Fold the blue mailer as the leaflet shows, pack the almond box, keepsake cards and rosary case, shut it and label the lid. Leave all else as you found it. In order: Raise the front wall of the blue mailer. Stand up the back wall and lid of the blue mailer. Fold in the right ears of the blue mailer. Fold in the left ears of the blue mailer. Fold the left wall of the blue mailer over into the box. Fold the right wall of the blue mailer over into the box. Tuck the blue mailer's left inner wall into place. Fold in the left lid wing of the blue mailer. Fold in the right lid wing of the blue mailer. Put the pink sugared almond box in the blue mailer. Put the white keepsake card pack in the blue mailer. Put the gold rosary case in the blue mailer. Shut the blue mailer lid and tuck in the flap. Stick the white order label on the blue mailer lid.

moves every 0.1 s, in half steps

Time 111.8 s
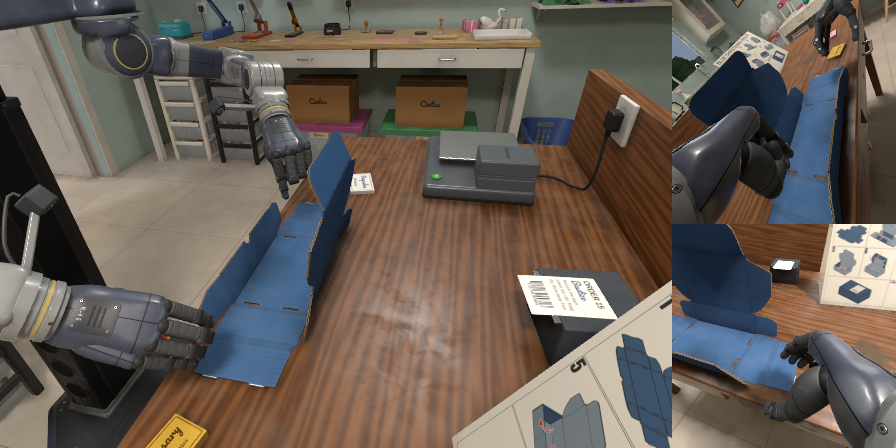C531 R445586343513582556597500477066t515506624i521587626m504587625r487588622l473590609e344581325 L473580416508597477466524591000t521456580i518453624m506456574r490460566l478461559e434542524

L496526432
L500534443
L505544458
L507552473
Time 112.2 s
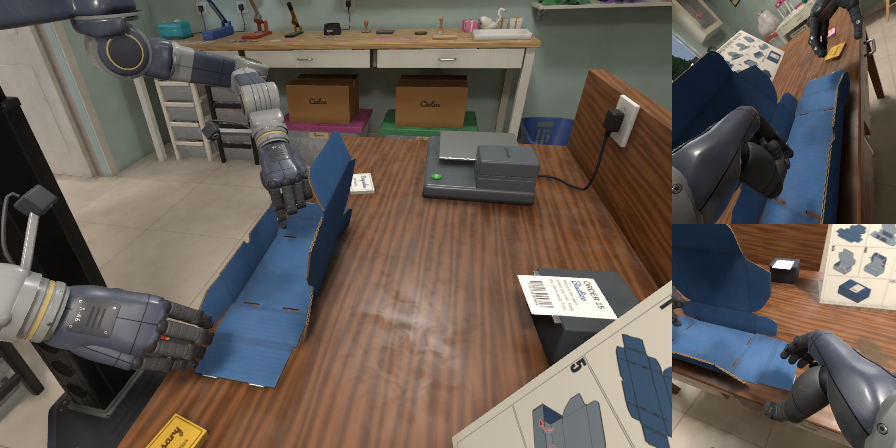C531 R445586343513582556597500477066t515506624i521587626m504587625r487588622l473589609e344581325 L474588403508597478466524591000t521456580i518453624m506456574r490460566l478461559e442548514

L505554485
L504552491
L503548494e500516490
L502544498e499512494
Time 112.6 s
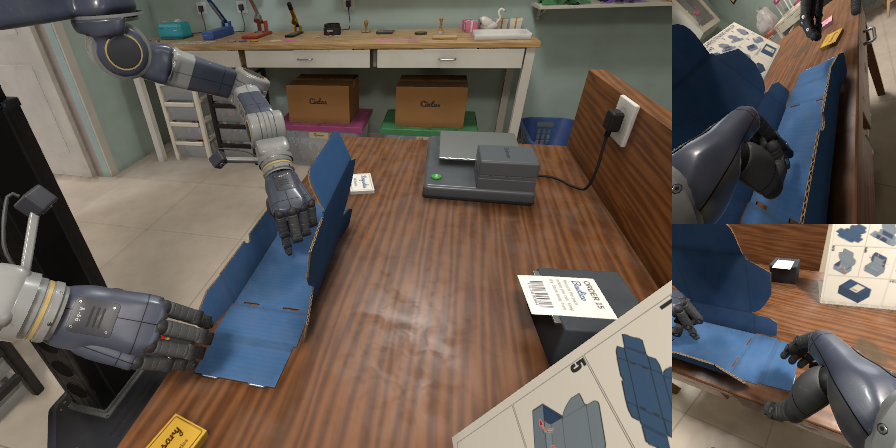C531 R445586343513582556597500477066t515506624i521587626m504587625r487588622l473589609e344581325 L475600400508597477466524591000t521456580i518453624m506456574r490460566l478461559e442554511

L500536500e495516495
L498530502e493516495
L497532504i499497501
hold
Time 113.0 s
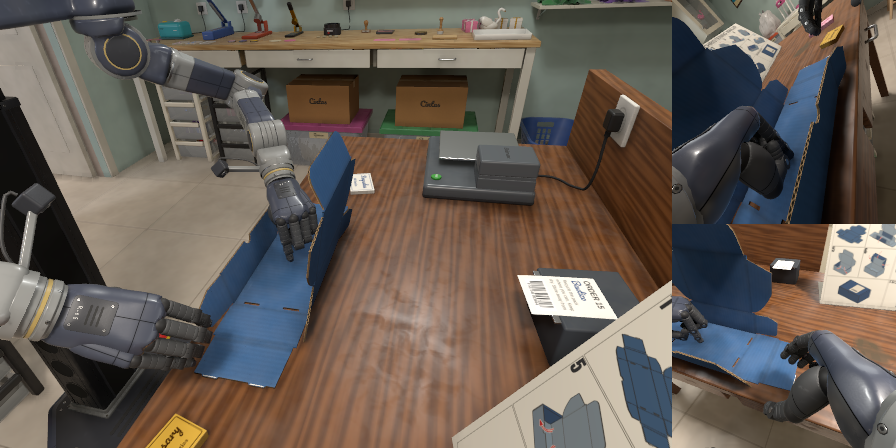C531 R445586343513582556597500477066t515506624i521587626m504587625r487588622l473589609e344581325 L475603400510596475466527590000t521456580i518454624m506456574r490460566l478461559e441556510

Li499496501
hold
R502500500
Li499493502
R504500499
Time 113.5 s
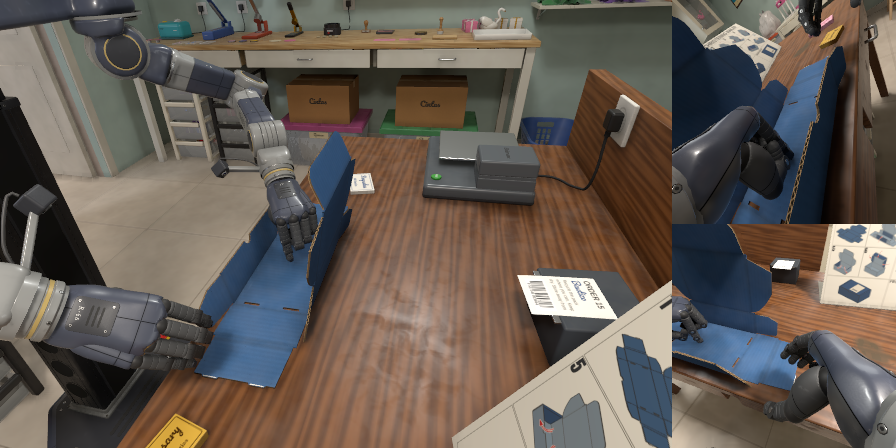C531 R445586343513582556597500477066t515506624i521587626m504587625r487588622l473589609e344581325 L475603400510596475466527590000t521456580i518455623m506456574r490460566l478461559e441556510

Li498492503
hold
R502502500 Li499494502
hold
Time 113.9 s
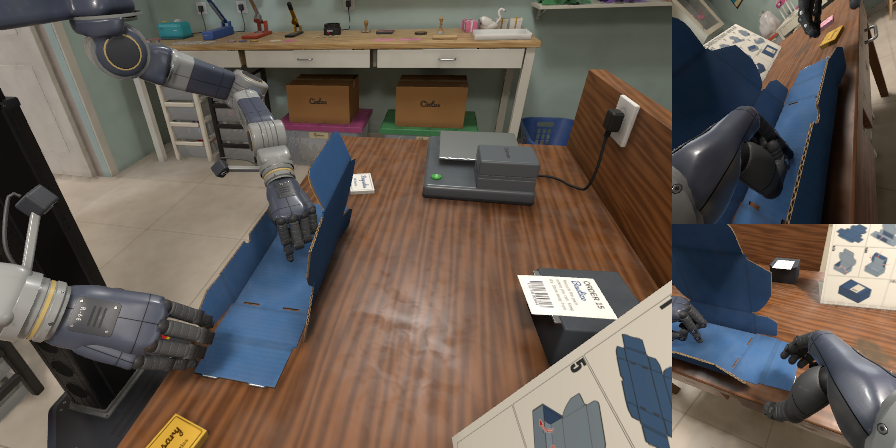C531 R445586343513582556597500477066t515506624i521587626m504587625r487588622l473589609e344581325 L475603400510596475466527590000t521456580i518454624m506456574r490460566l478461559e441556511

hold
R510524524508500499500 Li499493502
R517546550515500497500
R523546555511500498500 Li498492502
